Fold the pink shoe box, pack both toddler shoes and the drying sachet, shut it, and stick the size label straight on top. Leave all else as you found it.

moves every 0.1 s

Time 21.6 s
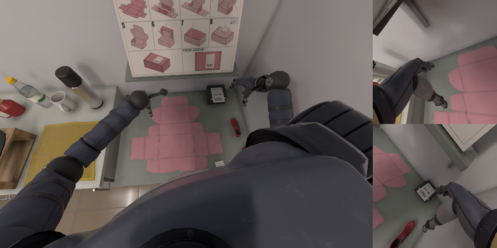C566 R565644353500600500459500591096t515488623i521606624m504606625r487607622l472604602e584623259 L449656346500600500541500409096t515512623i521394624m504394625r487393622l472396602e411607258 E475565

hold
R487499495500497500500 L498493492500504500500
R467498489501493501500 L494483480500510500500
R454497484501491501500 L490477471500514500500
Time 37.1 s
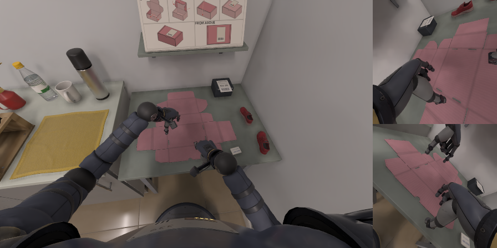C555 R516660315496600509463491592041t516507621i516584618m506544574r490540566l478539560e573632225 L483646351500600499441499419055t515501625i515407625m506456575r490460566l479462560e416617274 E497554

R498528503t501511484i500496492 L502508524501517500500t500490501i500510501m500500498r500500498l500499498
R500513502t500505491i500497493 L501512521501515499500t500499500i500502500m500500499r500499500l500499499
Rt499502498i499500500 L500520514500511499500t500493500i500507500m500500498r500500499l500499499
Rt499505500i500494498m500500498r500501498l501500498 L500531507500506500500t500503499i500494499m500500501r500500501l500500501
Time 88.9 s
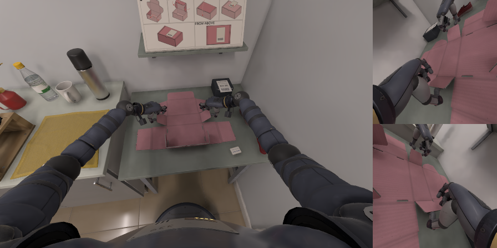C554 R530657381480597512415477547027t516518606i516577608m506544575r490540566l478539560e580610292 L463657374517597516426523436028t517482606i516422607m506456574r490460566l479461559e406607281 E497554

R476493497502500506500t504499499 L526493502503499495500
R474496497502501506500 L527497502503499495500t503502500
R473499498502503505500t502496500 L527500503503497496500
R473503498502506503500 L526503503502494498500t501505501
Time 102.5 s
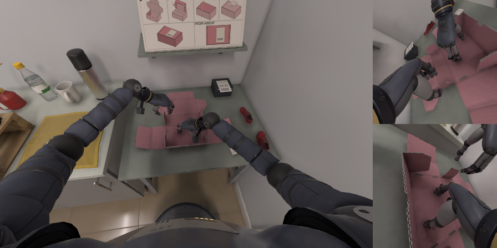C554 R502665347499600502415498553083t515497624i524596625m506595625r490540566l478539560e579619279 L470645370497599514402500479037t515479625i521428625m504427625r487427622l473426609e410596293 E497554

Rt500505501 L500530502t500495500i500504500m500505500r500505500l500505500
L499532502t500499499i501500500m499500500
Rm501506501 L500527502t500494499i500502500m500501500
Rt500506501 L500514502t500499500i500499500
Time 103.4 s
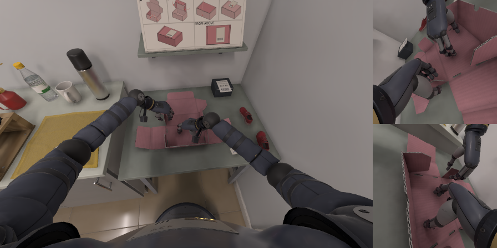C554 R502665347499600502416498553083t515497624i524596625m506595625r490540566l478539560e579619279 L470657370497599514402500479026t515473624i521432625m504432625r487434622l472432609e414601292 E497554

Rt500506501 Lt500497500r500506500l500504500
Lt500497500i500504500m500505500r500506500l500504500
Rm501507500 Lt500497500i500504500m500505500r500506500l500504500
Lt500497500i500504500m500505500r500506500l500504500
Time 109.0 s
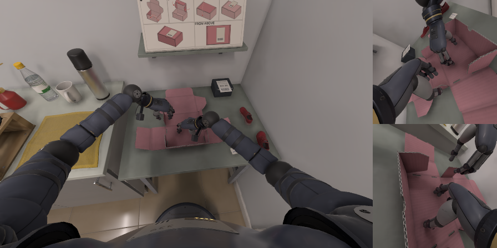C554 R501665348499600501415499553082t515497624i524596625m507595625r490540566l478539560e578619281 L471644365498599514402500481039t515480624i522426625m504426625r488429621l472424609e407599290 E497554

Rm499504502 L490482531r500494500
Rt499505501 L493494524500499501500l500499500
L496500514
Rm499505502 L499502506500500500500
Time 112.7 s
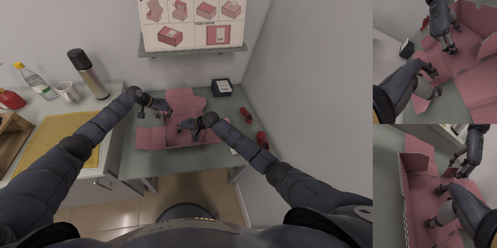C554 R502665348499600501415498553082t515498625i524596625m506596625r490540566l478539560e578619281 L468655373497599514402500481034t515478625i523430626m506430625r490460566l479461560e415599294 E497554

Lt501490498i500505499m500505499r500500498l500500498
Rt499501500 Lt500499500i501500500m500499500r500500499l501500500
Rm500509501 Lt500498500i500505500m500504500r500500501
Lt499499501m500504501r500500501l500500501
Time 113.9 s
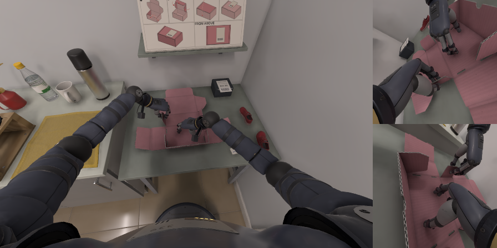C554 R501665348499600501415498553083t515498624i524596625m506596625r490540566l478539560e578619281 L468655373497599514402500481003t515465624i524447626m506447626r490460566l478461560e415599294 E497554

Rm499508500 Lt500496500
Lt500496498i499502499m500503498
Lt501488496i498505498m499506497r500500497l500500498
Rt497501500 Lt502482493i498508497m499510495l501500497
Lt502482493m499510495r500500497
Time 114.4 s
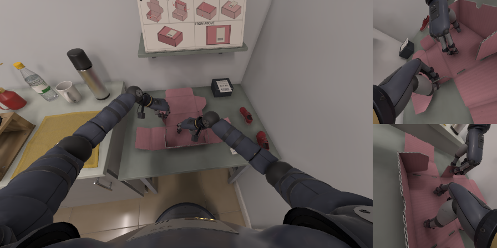C554 R502665348499600501415499553083t515498624i524596625m506597625r490540566l478539560e578619281 L468655373497599514402500481000t515463624i523449625m506448625r490460564l479461558e415599294 E497554

Lt502482493i498509497m499510495r500500497l501499497
L500501502r500500497
Rm500507501 L501498496r500500497l500500498
L501495491r500500497l500500498
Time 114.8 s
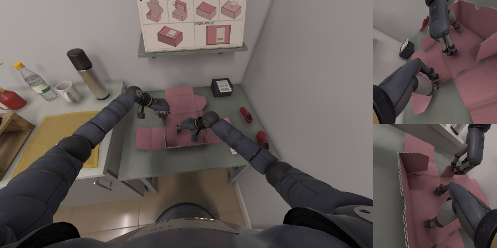C554 R501665348499600501415499553083t515498624i524596625m506597625r490540566l478539560e578619281 L468655373497599514402500481000t515463624i524450625m507449625r490460561l479460555e414599293 E497554

L502495488e486500493
Rt497501500 L503496487t502481493r500499498l500499498
L503497486
L503499485
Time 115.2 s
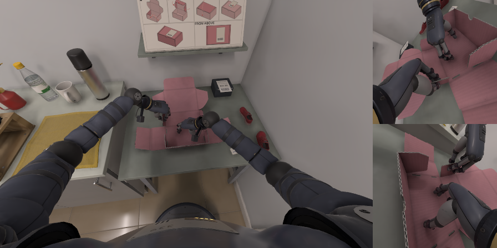C554 R501665348499600501415499553083t515497624i524596625m507596625r490540566l478539560e578619280 L469652366497599514402500481000t514463624i523451625m507449625r490459558l479459553e408600289 E497554

Rm499507501 L504501485r499499499l500499498
L504503485
Rt497502501 L504505485
Rt497503501 L503508485t506481492r500499499
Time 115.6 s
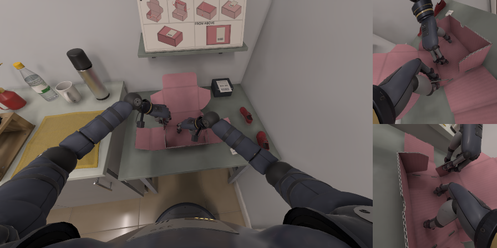C554 R501665348499600501415498553083t515497624i524596625m507596625r490540566l478539560e578619280 L471652359497599515402500480000t512463624i523451625m507449625r490458557l478458551e404602285 E497554

L504510486
L504511487
Rt497503500 L502509493
hold
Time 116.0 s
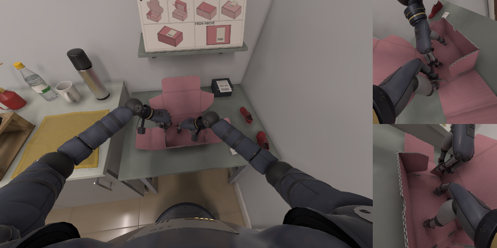C554 R501665348499600501415499553083t515498625i524596625m506596625r490540566l478539560e578619280 L472655354497599515402500480000t512463624i523451625m507449625r490458556l478458551e403603282 E497554

Lt508481493r500499499
Rm499507501
Rm499507501 L501505499
Rm499507502 L502508496
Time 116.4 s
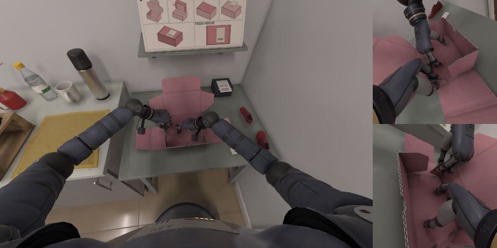C554 R501665348499600501415499553083t515498624i524596625m506596625r490540566l478539560e578619280 L472655354497599515402500481000t513463624i523451625m507449625r490457556l478458550e403604282 E497554

L502512494
L502514495
L501514497
Rm499507501 L500515499
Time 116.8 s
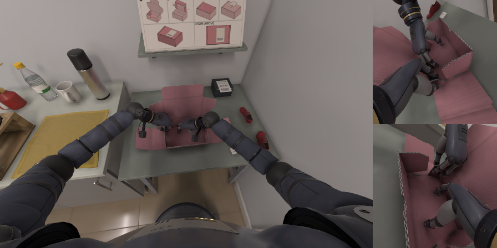C554 R501665348498600501415498553083t515498624i524596625m506596626r490540566l478539560e578619281 L472658352497599515402500481000t514463624i523451625m507449625r490457556l478458550e403605281 E497554

L500516500
hold
L499514501
Lt508481493i498508496m499508497
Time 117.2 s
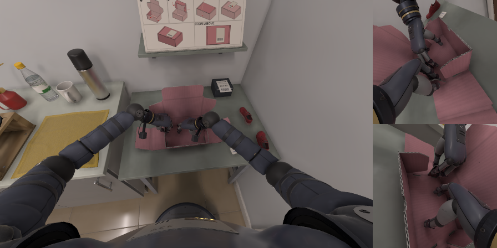C554 R501665349499600501415498553082t515498624i524596625m506597626r490540566l478539560e578619281 L472659352498599515402501480000t514463624i523451625m507449625r490457556l478458550e403606281 E497554

Rm500506500
R505515500
R509496500498499499500
R511477500t499505500i500493500m500498500
R508466501502503502500t502503500m500490500
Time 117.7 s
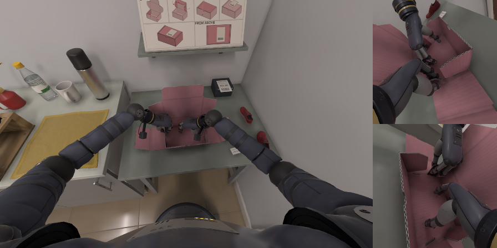C555 R504661347500600500415500553081t513501625i524594625m506601626r490540566l478539560e581618280 L473660351498599514402501481000t516463624i524451624m507450625r490457555l478458550e403605280 E497554

R505471499503507502500t502503500m500489500 Lt501481493i497507497m498509495
R503485500t501500500i500498501m500501500
R500496501500501501500t501507500i500495501m501500500r500500499l501500499
Rt500502500i500499500m501496500r501500500l501500500
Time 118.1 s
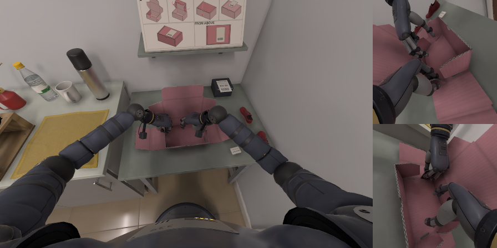C554 R506652347497600503419496558070t515505625i524587626m506594626r490540566l479539560e584618279 L473660351498599514402500481000t514463624i523451624m505450625r490457555l478458550e403606280 E497554

Rt500502500i500499500m500496500
Rt500508500i500497500m500494499r500500497l500500498
Rt500498500i500501500m500498500r499500500l500499500
R500502503m500499500l500500501
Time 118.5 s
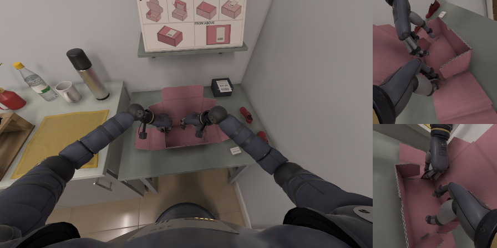C554 R506653347497600503419496558060t515511625i524585626m506588625r490540564l479539558e584618279 L473660351498599514402500481000t514463624i523451624m504450625r490457555l478458550e403606280 E497554

R500503504l500500501
hold
R499502501
hold
hold
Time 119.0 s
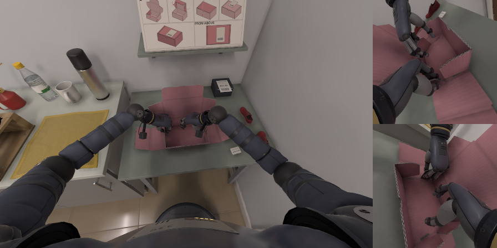C554 R506653347497600503419496558067t515505625i524588626m506588625r490540566l479539560e584618279 L473660351498599514402500481000t514463624i523451624m504450625r490457555l478458550e403606280 E497554

Re495504497
Re486511490
Re478516486
Re474517484
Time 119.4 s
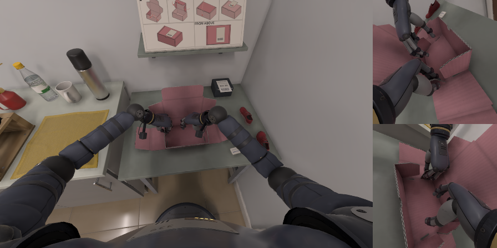C554 R506653347497600503419496558067t515505625i524588626m506588625r490540566l479539560e578622275 L473660351498599514402500481000t514463624i523451624m504450625r490457555l478458550e403606280 E497554

Re472515484
Re472513486
Re481508491
hold
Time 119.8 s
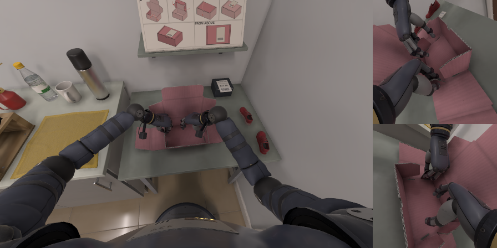C554 R506653347497600503419496558067t515505625i524588626m506588625r490540566l479539560e568627269 L473660351498599514402500481000t514463624i523451624m504450625r490457555l478458550e403606280 E497554

hold
hold
R500494501503507501500e505501494
R500487499506514503500e509503488 Lt504481493i498508497
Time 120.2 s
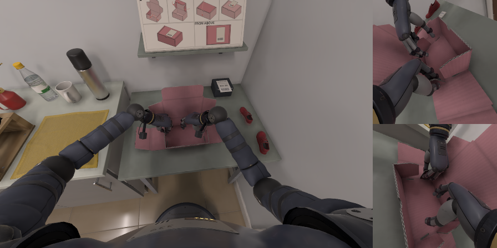C555 R506652347497600505421494561067t515505625i524588626m506588625r490540566l479539560e568627268 L473660351498599514402500481000t514463624i523451624m504450625r490457555l478458550e403606280 E497554

R501486498506516505500e506506483
R501488498506516505500e503506483
R500489498506516505500e503505484
R500489498506516505500e499506482
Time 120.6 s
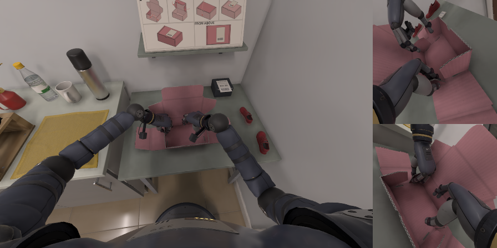C554 R506646346492598516439482578067t515505625i524588626m506588625r490540566l479539560e571630261 L473660351498599514402500481000t514463624i523451625m504450625r490457555l478458550e403606280 E497554

R500489498507516505500e496506482
R501489498507516505500e497504484
R501490496506514504500e499503485
R502492490505513504500e501503484
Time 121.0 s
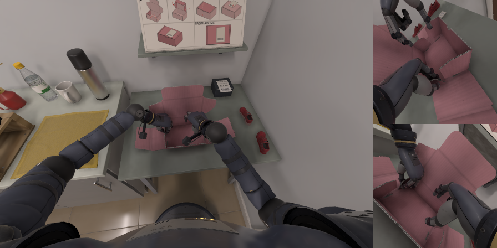C554 R506640345490595528461470587067t515505625i524588626m506588625r490540566l479539560e569632254 L473660351498599514402500481000t514463624i523451625m504450625r490457555l478458550e403606280 E497554

R504498478503509503500e505504473
R506506467501504501500
R506514470 Li498509496m501508496
R504521480
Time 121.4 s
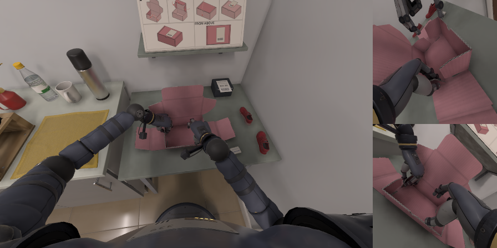C554 R509642333489594532470466589067t515505625i524588626m506588625r490540566l479539560e572633240 L473660351498599514402500481000t514463624i523452625m505450625r490457555l478458550e403606280 E497554

R501527494500500500500
R499527505
R498514515
R497501521
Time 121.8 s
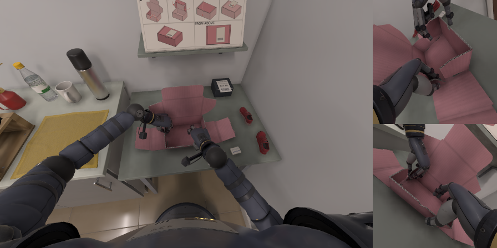C554 R509651332489594532470466589067t515505625i524588626m506588625r490540566l479539560e573633237 L473660351498599514402500481000t515463624i524452625m506450625r490457555l478458550e403606280 E497554

R497495524
R497494523
R499496516 Lt504480493i496509495m499507497
R501496506t500502500
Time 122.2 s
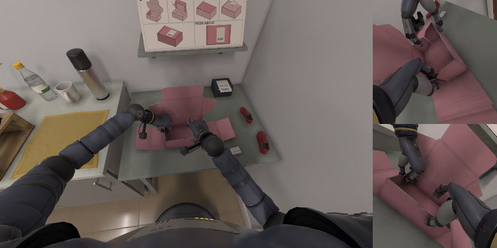C555 R508649341489594532470466589069t515504625i524588626m506588625r490540566l479539560e571633245 L473660351498599514402500481000t515463624i524452625m506450625r490457555l478458550e403606280 E497554

R509486496
R519474493499499500500t500503500
R530478500496496502500t500501500
R538488511494494503500
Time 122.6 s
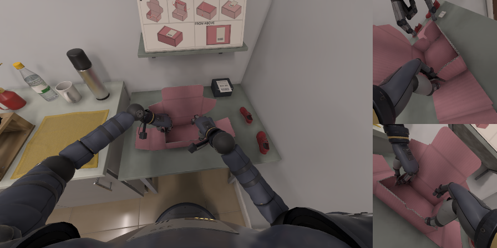C554 R516640340487595530468467589067t515506625i524588626m506588625r490540566l479539560e579631247 L473660352498599514402500481000t515463624i522451624m506449625r490457555l478458550e403606280 E497554

R544494517494493503500
R545495519494492503500
R545494519493492504500
R542495518493493504500
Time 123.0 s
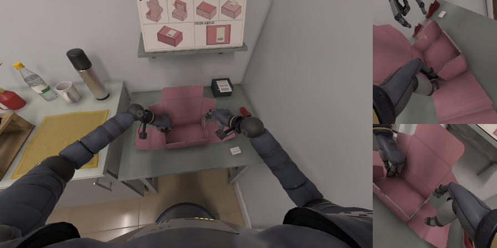C554 R535637346480596519459474587067t515506625i524588626m506588625r490540566l479539560e599620254 L473660351497599514402500481000t515463624i522451624m506450625r490457555l478458550e403606280 E497554

R526497512496496502500
hold
R499501501
hold
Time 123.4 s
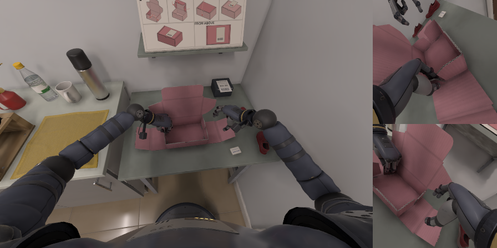C554 R542636349478596515456476587067t515506625i524588626m506588625r490540566l479539560e605615256 L473660351498599514402500481000t515463624i522451624m506450625r490457555l478458550e403606280 E497554

hold
hold
Re497503499
Re488510496 Lt505480492i498509496
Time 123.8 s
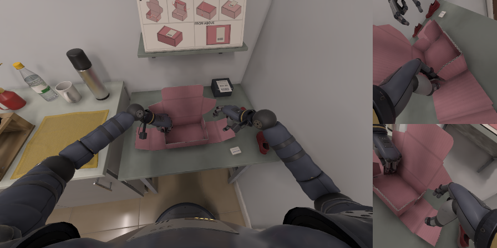C554 R542637349478596515456476587067t515506625i524588626m506588625r490540566l479539560e605616256 L473660351497599514402500481000t515463624i522451624m506450625r490457555l478458550e403606280 E497554

Re478517494
Re474519494
Re475516495
hold
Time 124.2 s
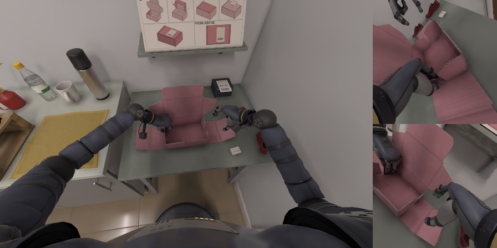C554 R541636349477596515456476587067t515506625i524588626m506588625r490540566l479539560e595623253 L473660351497599514402500481000t515463624i522451624m506449625r490457555l478458550e403606280 E497554

Re494503499
hold
hold
hold
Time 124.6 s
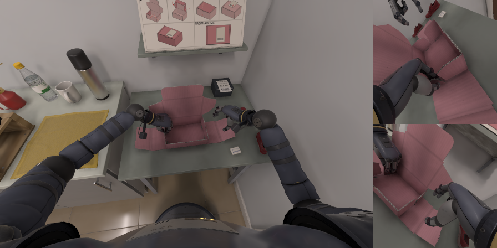C554 R542637349478596515456476587067t515506625i524588626m506588625r490540566l479539560e593624253 L473660351497599515402500481000t515463624i522451624m506450625r490457555l478458550e403606280 E497554

R517508505498502502500
R534515509496505505500
R541518511495506505500
R541518511495506504500
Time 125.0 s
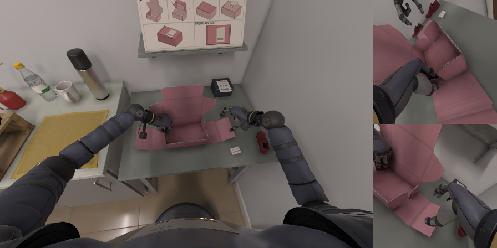C554 R553642351473596512463478590067t515506625i524588626m506588625r490540566l479539560e597622251 L472660351497599515402500481000t515463624i522451624m506450625r490457555l478458550e403606280 E497554

R539518511495507504500
R536519510495507504500
R527524508493505503500
R518530507490503502500e497500512
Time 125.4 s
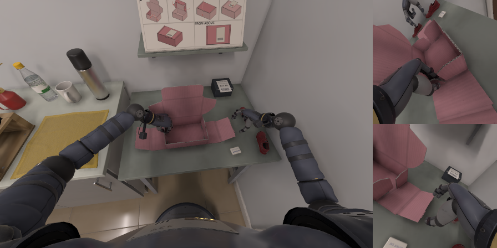C554 R568650355468595506472484595067t515506625i524588626m506588625r490540566l479539560e601620252 L473660351497599515402500481000t515463624i522451624m506449625r490457555l478458550e403606280 E497554

R507535505487501502500e492501517
R500536504486500502500
R498523502491500501500
R499508501
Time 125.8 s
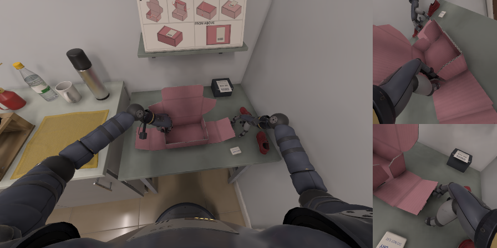C555 R570664355465593490473500596067t515506625i524588626m506588625r490540566l479539560e597620258 L473660351497599514402500481000t515463624i522451624m506450625r490457555l478458550e403606280 E497554

hold
hold
hold
hold
R488502500499500505500
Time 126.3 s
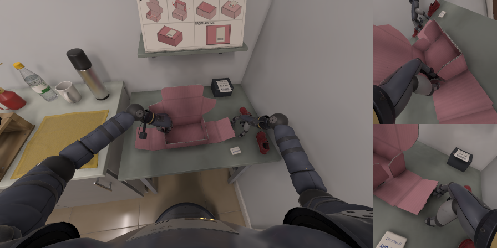C554 R570664355466593490473500596067t515506625i524588626m506588625r490540566l479539560e597620258 L473660351497599515402500481000t515463624i522451624m506449625r490457555l478458550e403606280 E497554

R477503499497500510500
R476502498496500513500
R479500499496500514500
R479498498497499513500
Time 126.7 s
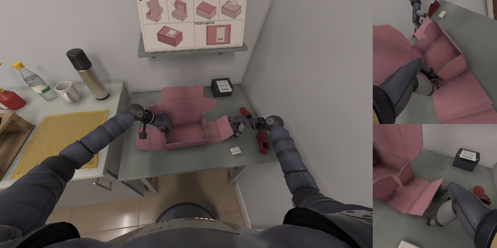C554 R560664354449585486473500596067t515506625i523588626m506588625r490540566l479539560e593622259 L473660351497599515402500481000t515463624i522451624m506449625r490457555l478458550e403606280 E497554

R478496498499499511500i500501500 Lt505481493m499508496
R478490498506500505500
R479484497512500498500
R480483497515498495500i502501500
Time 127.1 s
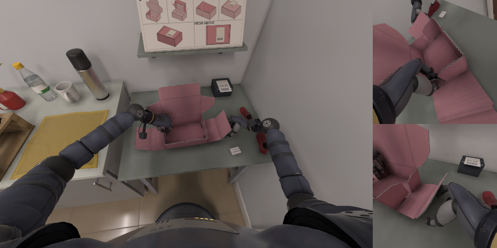C555 R551659353443582493473490596067t515506625i522588626m506588625r490540566l479539560e590625255 L472660351498599514402500481000t515463624i522451625m505450624r490457555l478458550e403606280 E497554

R481486497516495494500
R482489498515493493500
R483491498514491493500i503500500 L499510499
R485492499514489494500
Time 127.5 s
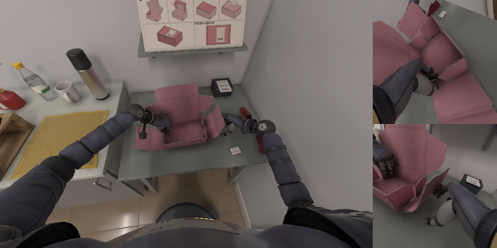C555 R544653352451587507463472589067t515506625i524589625m506588625r490540566l479539560e589626250 L473660351498599514402500481000t515463624i522451624m505451624r490457555l478458550e403606280 E497554

R487491500513488495500
R488492500512487495500
R488493500511486496500 Lm500506497
R487494500510486496500i501499500
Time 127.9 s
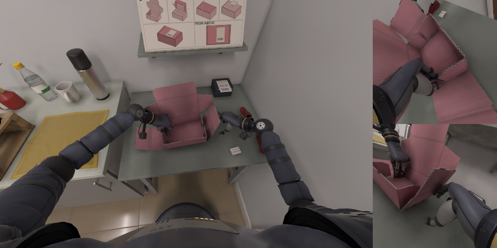C555 R539650352455588515445460573067t515506625i524588625m506588625r490540566l479539560e590626252 L472660351497599514402500481000t515464624i522451624m505451624r490457555l478458550e403606280 E497554

R486495500510486496500
R485497500509485496500 Li499508496m500505498
R483498500508484496500
R481500500507484496500i501503500 Lt504479492i499507497m501503499
